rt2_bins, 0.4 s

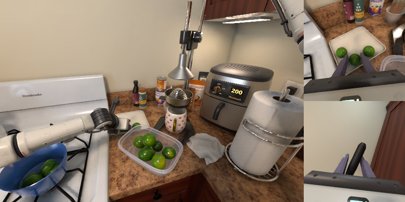R 778 -198 1609, 91 27 31, 22 -96 18, 44. L 688 148 932, 69 -10 -72, -14 -99 0, 49. Base. Head 0 29. Camera 161 0 1378, 88 0 -48, 0 -100 0

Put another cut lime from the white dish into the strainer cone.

0 128 128 128 128 128 128 166 125 128 147 128 127 125 162 128 128 128 128 128
